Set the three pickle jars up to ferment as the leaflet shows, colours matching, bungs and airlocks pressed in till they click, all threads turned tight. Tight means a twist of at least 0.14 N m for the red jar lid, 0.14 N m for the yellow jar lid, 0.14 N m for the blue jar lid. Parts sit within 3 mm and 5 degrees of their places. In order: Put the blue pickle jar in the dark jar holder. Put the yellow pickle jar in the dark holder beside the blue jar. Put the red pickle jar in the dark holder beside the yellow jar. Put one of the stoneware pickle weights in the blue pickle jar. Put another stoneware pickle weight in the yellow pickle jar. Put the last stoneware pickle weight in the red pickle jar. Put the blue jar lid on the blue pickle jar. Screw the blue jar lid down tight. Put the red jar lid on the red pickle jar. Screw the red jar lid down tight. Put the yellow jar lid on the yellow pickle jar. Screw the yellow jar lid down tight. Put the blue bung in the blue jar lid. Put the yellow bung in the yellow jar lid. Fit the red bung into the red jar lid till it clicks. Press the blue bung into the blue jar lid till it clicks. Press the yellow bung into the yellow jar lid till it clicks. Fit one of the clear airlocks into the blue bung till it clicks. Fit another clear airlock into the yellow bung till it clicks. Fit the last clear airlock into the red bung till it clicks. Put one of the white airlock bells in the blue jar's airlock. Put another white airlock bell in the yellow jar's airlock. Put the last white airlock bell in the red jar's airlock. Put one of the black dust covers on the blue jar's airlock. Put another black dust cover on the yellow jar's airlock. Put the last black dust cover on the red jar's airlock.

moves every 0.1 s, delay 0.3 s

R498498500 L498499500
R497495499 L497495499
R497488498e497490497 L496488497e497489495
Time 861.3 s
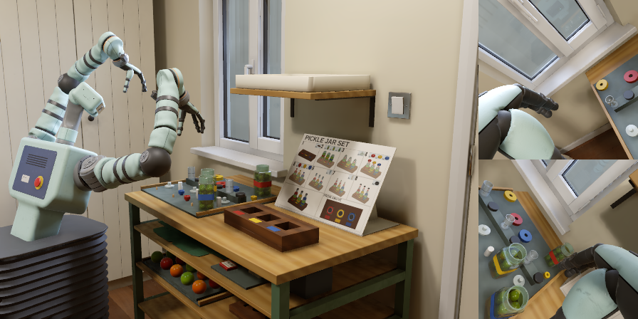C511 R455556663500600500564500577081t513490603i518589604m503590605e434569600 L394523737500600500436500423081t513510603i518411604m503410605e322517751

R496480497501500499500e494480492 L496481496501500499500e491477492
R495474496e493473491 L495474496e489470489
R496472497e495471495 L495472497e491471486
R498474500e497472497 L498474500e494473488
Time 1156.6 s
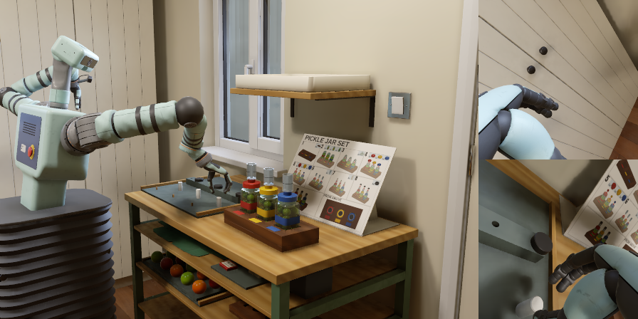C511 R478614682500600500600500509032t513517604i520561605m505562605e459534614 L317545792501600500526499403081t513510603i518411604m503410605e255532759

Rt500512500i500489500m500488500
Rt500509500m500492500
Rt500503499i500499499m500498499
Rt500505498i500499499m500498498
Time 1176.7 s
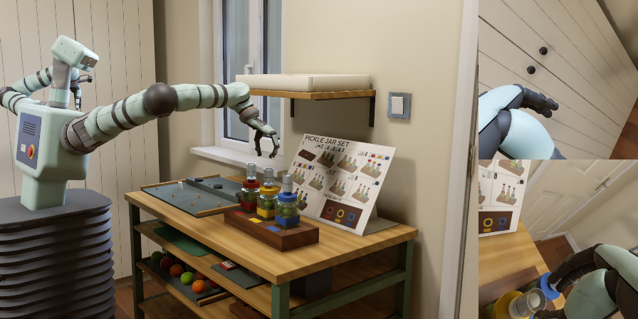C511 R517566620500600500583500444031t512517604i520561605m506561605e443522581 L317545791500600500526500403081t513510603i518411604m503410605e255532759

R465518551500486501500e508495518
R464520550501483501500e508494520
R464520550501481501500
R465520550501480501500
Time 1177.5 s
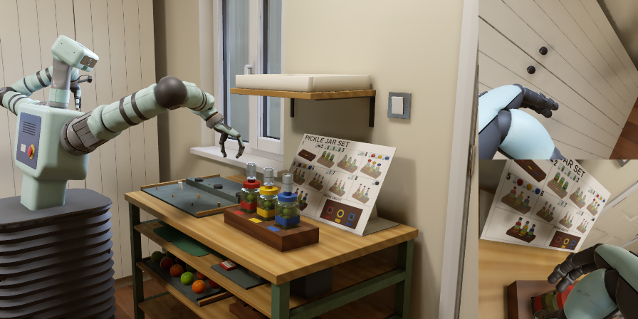C511 R489577663500600499599499483032t512517604i520561605m506561605e449518595 L317545792500600500526499403081t513510603i518411604m503410605e255532759

R464521550501479500500
R465521550501479501500
R465521550501480501500e503509546
R465520551501481501500
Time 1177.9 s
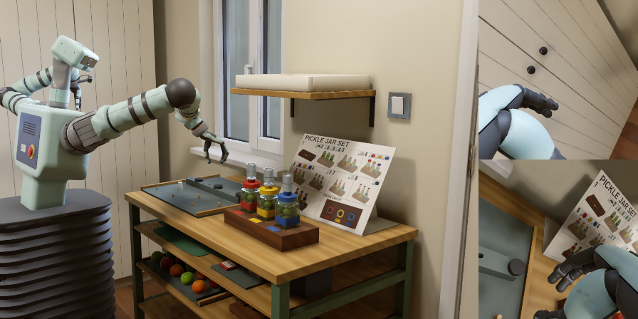C511 R474586686501600499599499516032t512517604i520561605m506561605e454520611 L317545792500600500526499403081t513510603i518411604m503410605e255532759

R465520551501483501500
R465521550501485500500
R465521549502487500500
R466520548502490501500
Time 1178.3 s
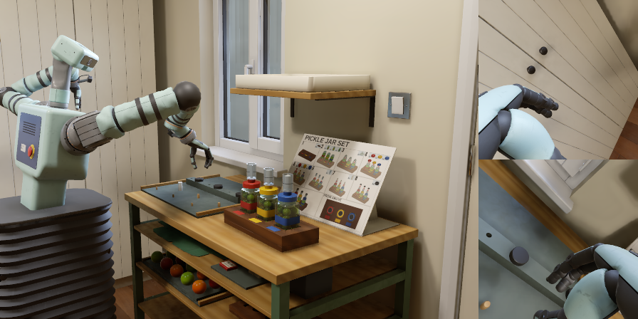C511 R458596709500600499589500545032t512517604i520561605m506561605e456524632 L317545792500600500526499403081t513510603i518411604m503410605e255532759

R470517542501493500500
R475514534501496500500
R483511523
R490509513
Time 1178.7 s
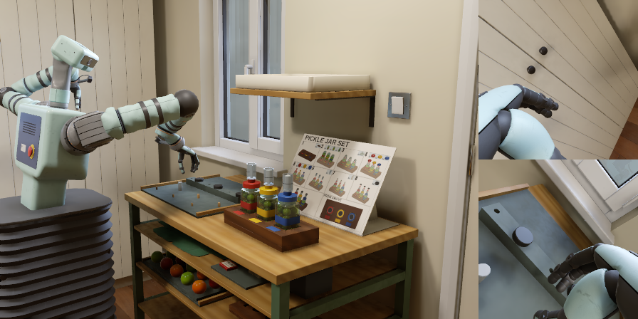C511 R443605732500600499579501561032t512517604i520561605m506561605e451531654 L317545792500600500526499403081t513510603i518411604m503410605e255532759

R495505505501499500500
hold
hold
hold
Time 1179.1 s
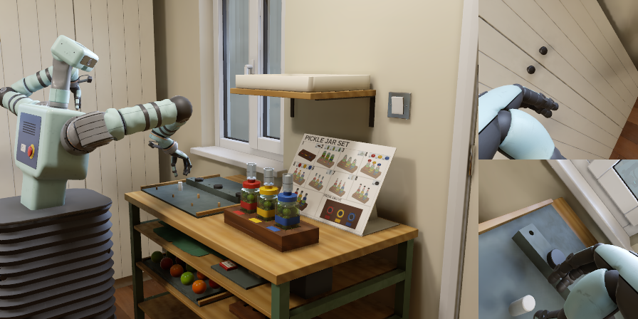C511 R435611743500600499577501563032t512517604i520561605m506561605e446537665 L317545792501600499526499403081t513510603i518411604m503410605e255531759

hold
hold
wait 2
R501498498
hold
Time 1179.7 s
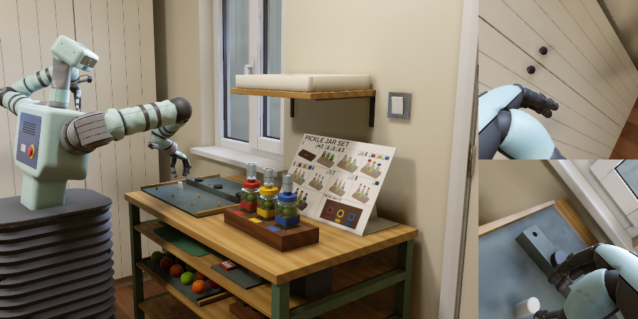C511 R435612744500600500577500564032t512517604i520561605m506561605e445537666 L317545792501600499526499403081t513510603i518411604m503410605e255532759

hold
hold
R499507499
R498515499
R498516498
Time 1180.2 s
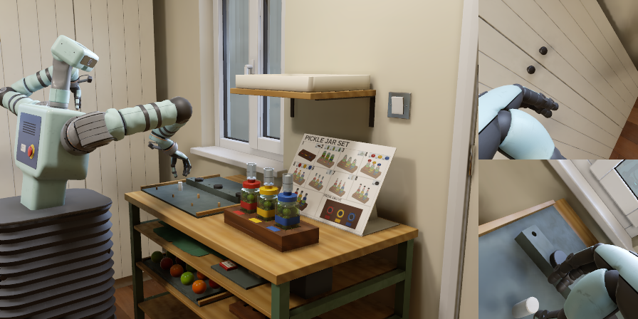C511 R435612743500600500577500564032t512517604i520561605m506561605e446537665 L317545792501600499526499403081t513510603i518411604m503410605e255532759

R500514498t500503500i500497500m500497500
R500508499t500508500i500492500m500492500
Rt500512500i500488500m500488500
Rt500506500i500494500m500495500
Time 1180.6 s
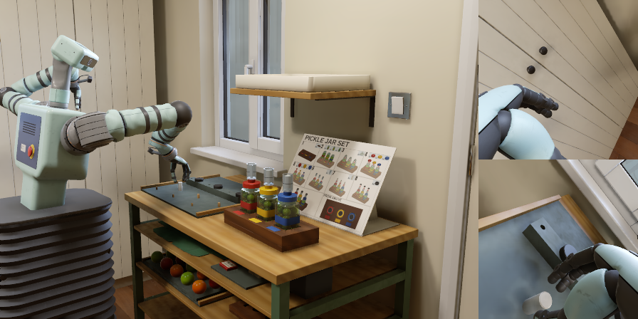C511 R435618743500600499577500564032t512517604i520561605m506561605e445541667 L317545792501600499526499403081t513510603i518411604m503410605e255532759

Rt501504499i499498499m500498499
Rt501505499i499498499m500498499
Ri499497499
hold
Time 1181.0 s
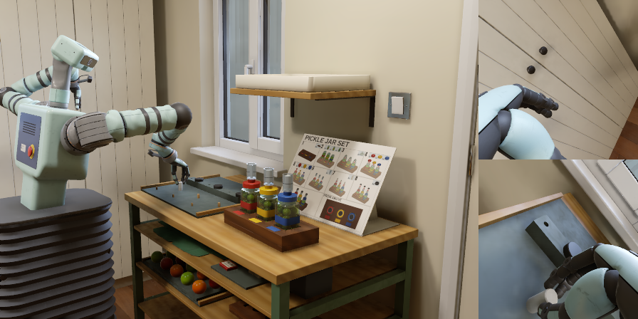C511 R435620744500600500577500564014t512526604i521552605m506552605e445542667 L317545792501600499526499403081t513510603i518411604m503410605e255532759

R500498498t500505499m500497499
Ri500497499
hold
R500497499
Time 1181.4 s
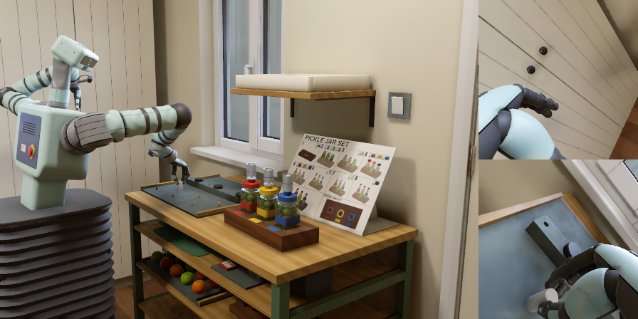C511 R435620744500600500577500564012t513527604i520552605m506552605e445542667 L317545792501600499526499403081t513510603i518411604m503410605e255532759

R500491499
R501484497
R506482489
R513482479500501500500
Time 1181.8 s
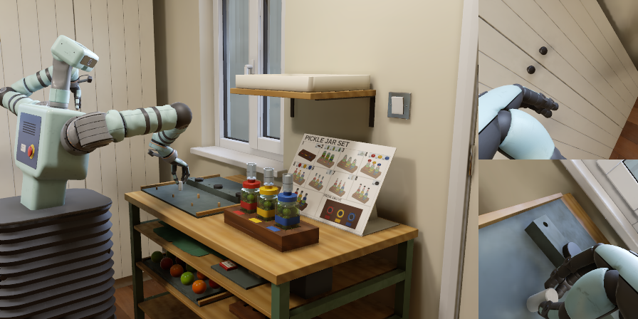C511 R435619743500600500577500564012t513527604i520551605m506551605e445542667 L317545792501600499526499403081t513510603i518411604m503410605e255532759

R521480468500503500500
R527477459500506500500e519484460
R531476454500509500500
R532475452499511500500
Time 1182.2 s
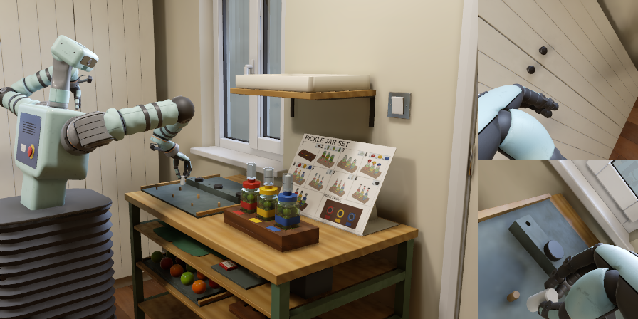C511 R439611737500600500577500563012t513527604i520551605m506551605e448537662 L317545792501600499526499403081t513510603i518411604m503410605e255532759

R532474451499513500500
R532474451499516500500
R532475451499517501500
R533475451499518501500
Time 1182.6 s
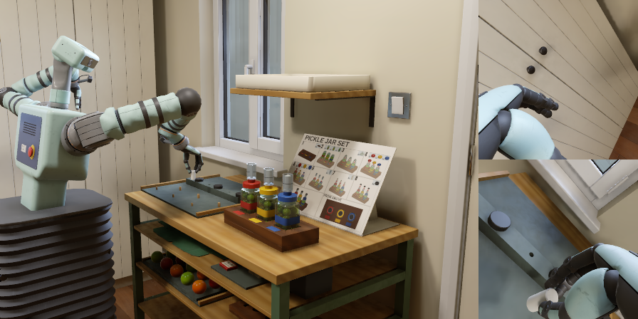C511 R453601717500600501586499552012t513527604i520551605m506551605e455528642 L317545792500600499526499403081t513510603i518411604m503410605e255532759

R533475451499519500500
R533474451499520500500
R532474452499520500500
R532474452499519499500
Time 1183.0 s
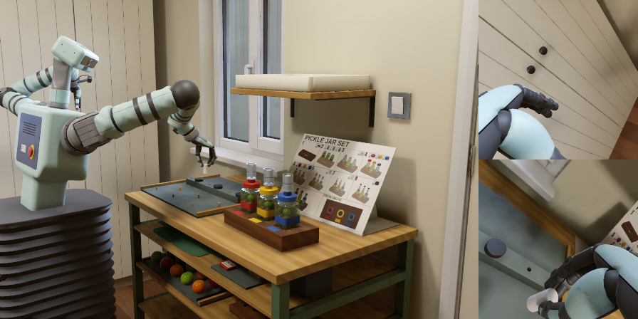C511 R467590696500600501596500528012t513527604i520551605m506551605e456521621 L317545792501600499526499403081t513510603i518411604m503410605e255532759

R532474451499519499500
R532475451499518500500
R533475451499516500500
R533475451499514500500
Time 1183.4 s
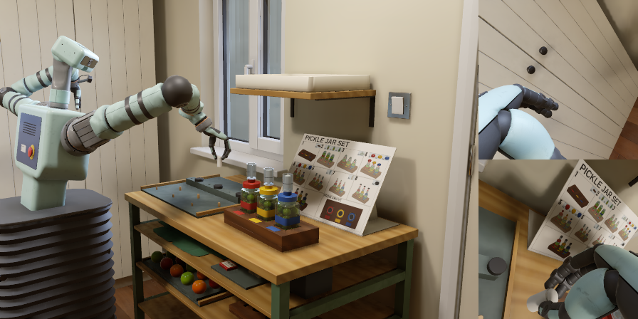C511 R481579675500600501600500499012t513527604i520551605m506551605e452518603 L317545792501600499526499403081t513510603i518411604m503410605e255532759

R532477452499512500500
R530480454499509499500
R526488459499506499500
R521495467499504499500
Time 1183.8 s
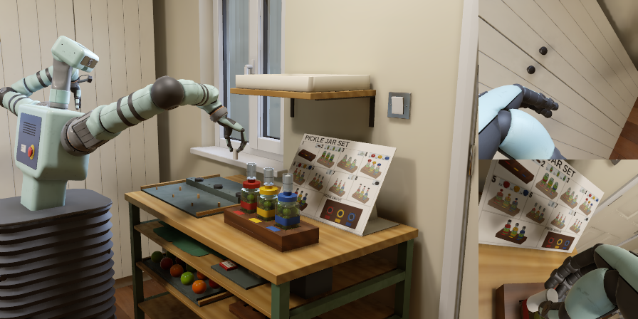C511 R496569653499600501597501476012t513527604i520551605m506551605e447518590 L317545792501600499526499403081t513510603i518411604m503410605e255532759

R514503479
R507509489500501500500
R502507495
hold
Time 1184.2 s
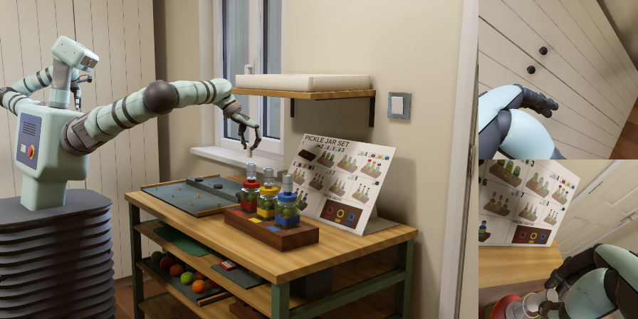C511 R506565637500600500595500468012t513527604i520551605m506551605e443521582 L317545792501600500526499403081t513510603i518411604m503410605e255532759

hold
Rt500506498i500498500m499496499
hold
hold
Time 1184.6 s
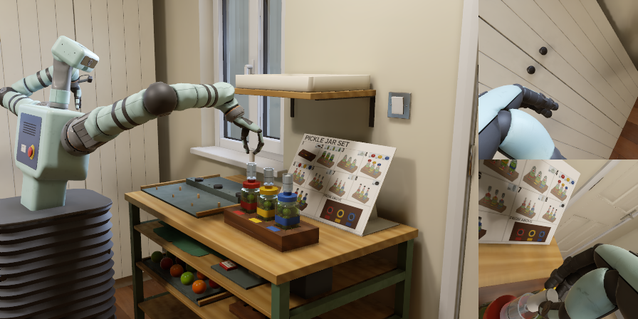C511 R508568636500600500595500467012t513527604i520551605m506551605e443522581 L317545792500600500526499403081t513510603i518411604m503410605e255532759

hold
R499498500
hold
hold
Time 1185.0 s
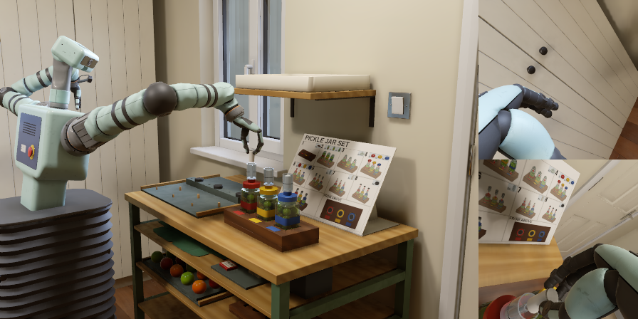C511 R508568636500600500595500467011t512528604i521551605m505551605e443522581 L317545792500600500526499403081t513510603i518411604m503410605e255532759

hold
R498500500499500496500
R497501500498500494500
R497502500499500496500
R498504500
R499504499
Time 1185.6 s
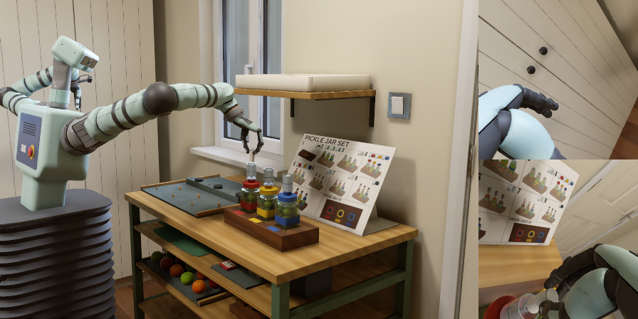C511 R508568636502600499595498467011t512528604i521551605m505551605e443522581 L317545792500600500526499403081t513510603i518411604m503410605e255532759

R500504499
R500504500
R499503500
R498501499
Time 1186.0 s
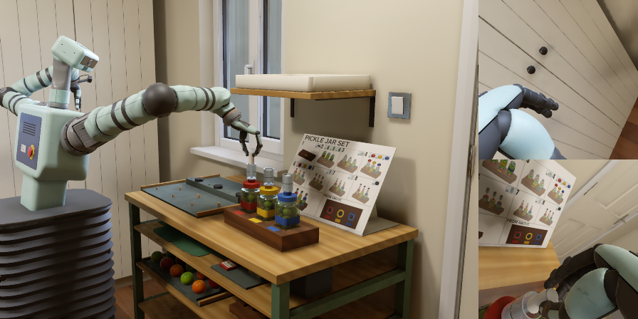C511 R507570636506600498594494467011t512528604i521551605m505551605e443523580 L317545792500600500526499403081t513510603i518411604m503410605e255532759

hold
hold
hold
R500501500
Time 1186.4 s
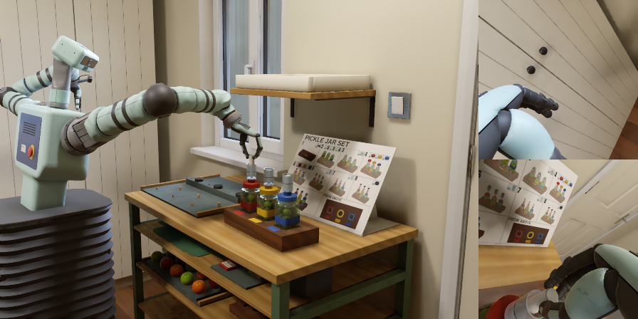C511 R507572636506600498594494467011t512528604i521551605m505551605e443523580 L317545792500600500526499403081t513510603i518411604m503410605e255532759

R500503500
R499505499
R499505499
R499504499
R499503499t499504499m500497498
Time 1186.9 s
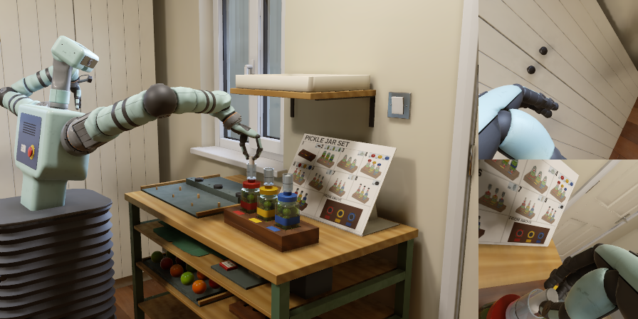C511 R507573636506600498594494468011t512528604i521551605m505551605e443523580 L317545792500600500526499403081t513510603i518411604m503410605e255532759

Rt500501500i500499500m500499500
Rt500499500i500501500m500501500
Rt500499500i500502500m500501500
Rt500498500i500502500m500502500
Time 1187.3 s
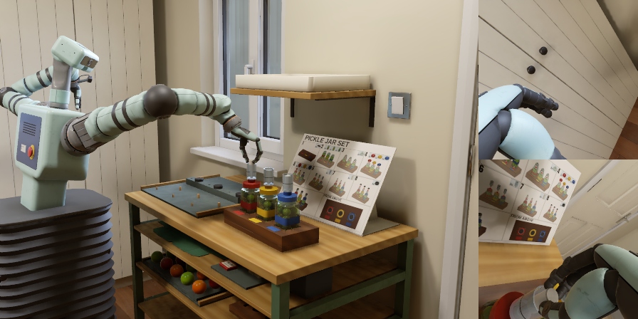C511 R507576636506600498594494468011t512528604i521551605m505551605e443524580 L317545792500600500526499403081t513510603i518411604m503410605e255532759

Rt500497500i500503500m500502500
Rt500496500m500503500
Rt500496500m500502500
Rt500496501
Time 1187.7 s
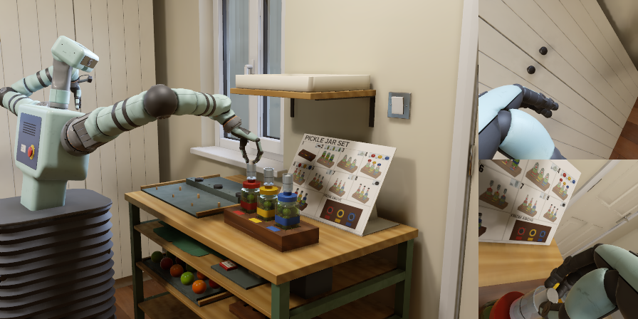C511 R507576636506600498594494468014t512527604i521553605m505553605e443524580 L317545792500600500526499403081t513510603i518411604m503410605e255532759

Rt500499501i500501500m500501500
Ri499501500
Rt501500500
hold
